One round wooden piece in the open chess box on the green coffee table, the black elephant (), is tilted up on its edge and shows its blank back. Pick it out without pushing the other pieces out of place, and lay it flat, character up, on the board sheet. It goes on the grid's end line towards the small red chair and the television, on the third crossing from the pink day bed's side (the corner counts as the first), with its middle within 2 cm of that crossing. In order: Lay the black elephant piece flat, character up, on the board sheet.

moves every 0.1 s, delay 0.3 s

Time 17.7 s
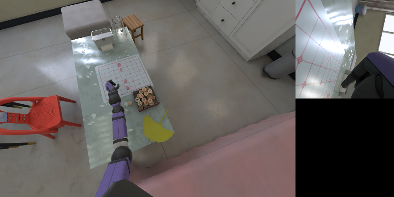C569 R430684352527554580405500532013t515525622i515570623m506536587r492531578l482533570e466643225

R505502495495511510500
R506503494494513512500
R505503493494514513500
R505503493495514513500
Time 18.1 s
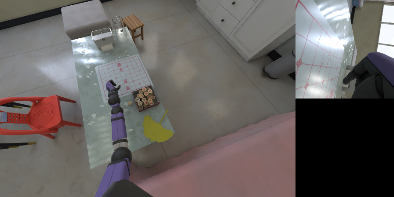C569 R431684351529559575409493541027t515516622i515579623m506536587r492531578l482533570e466643224

R505503493495515513500
R506503493495515513500
R505503492496515513500
R506503492496515513500
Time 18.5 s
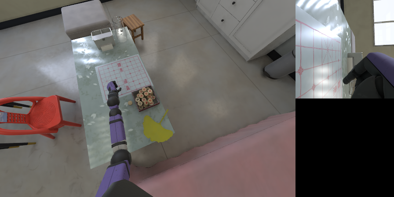C569 R434686347531570564421481558028t515515622i515580623m506536587r492531578l482533570e465644221

R506503492497514513500
R505502492497514513500
R506502491497515513500
R506502491497515513500
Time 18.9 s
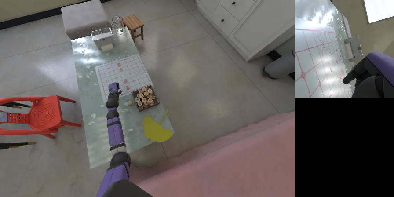C569 R436687344529580553440472575028t515515622i515580623m506536587r492531578l482533570e465645219

R506502491498515513500
R506502491499515513500
R506503491499515513500
R506503490499515513500
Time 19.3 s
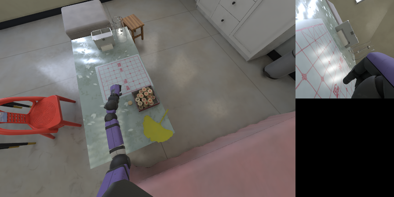C569 R438689340522587544463466586028t515515622i515580623m506536587r492531578l482533570e464646216

R507502491499515513500
R507501490499515513500
R507502490500515513500
R507502490501516513500
